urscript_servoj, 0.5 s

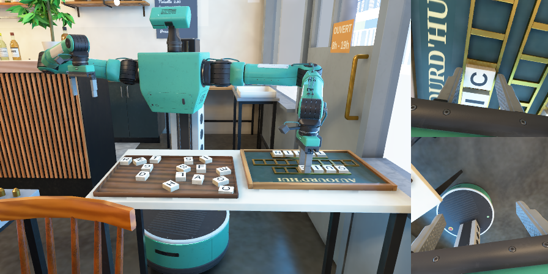R joints 109 70 -84 133 -69 102 -104, 387 -299 255, 0 0 -100, -18 -98 0, 110. L joints 94 91 -106 96 89 -78 -71, 450 634 33, 0 0 -100, -97 -22 0, 51. Torso joints 564. Base. Camera 1423 530 429, -92 -25 -30, -26 97 -1
servoj([1.9023, 1.2214, -1.4737, 2.3142, -1.2051, 1.7857, -1.8174]) # right
rq_move(0) # right
servoj([1.6367, 1.5850, -1.8460, 1.6840, 1.5451, -1.3558, -1.2433]) # left
rq_move(137) # left
set_torso([0.564])
set_base([0.000, 0.000, 0.0000])

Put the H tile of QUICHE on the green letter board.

servoj([1.6558, 1.5598, -1.7920, 1.7224, 1.5505, -1.4279, -1.1342]) # left
